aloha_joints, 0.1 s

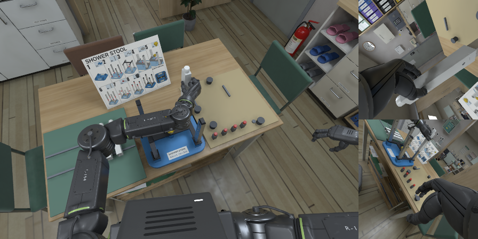R joints 15 126 -53 84 -7 65 83, 314 -586 1041, 0 0 -100, 74 67 -1, 52, tips 12 7 104, 20 72 106, 5 72 105, -9 34 56, -18 32 50. L joints 80 9 -86 94 0 -62 -2, 627 -106 1075, 95 26 -16, -26 96 1, 22, tips 13 -21 105, 21 -55 106, 5 -55 106, -9 -36 47, -18 -35 43. Torso joints 700. Base. Camera 131 -10 1683, 46 -6 -88, -10 -99 2
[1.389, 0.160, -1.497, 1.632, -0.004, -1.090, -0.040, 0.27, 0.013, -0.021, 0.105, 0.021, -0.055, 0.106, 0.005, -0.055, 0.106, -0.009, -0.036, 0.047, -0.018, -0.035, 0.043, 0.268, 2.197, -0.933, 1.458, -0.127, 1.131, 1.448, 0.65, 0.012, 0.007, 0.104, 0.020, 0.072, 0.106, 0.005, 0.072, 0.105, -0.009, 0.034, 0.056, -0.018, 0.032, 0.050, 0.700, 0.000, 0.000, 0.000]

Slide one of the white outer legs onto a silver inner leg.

[1.332, 0.158, -1.521, 1.612, -0.077, -1.069, -0.006, 0.08, 0.015, -0.044, 0.098, 0.019, -0.045, 0.102, 0.005, -0.044, 0.102, -0.009, -0.036, 0.047, -0.018, -0.035, 0.043, 0.268, 2.198, -0.934, 1.459, -0.127, 1.131, 1.448, 0.64, 0.013, 0.007, 0.104, 0.020, 0.072, 0.106, 0.005, 0.071, 0.105, -0.009, 0.034, 0.056, -0.018, 0.032, 0.049, 0.700, 0.000, 0.000, 0.000]
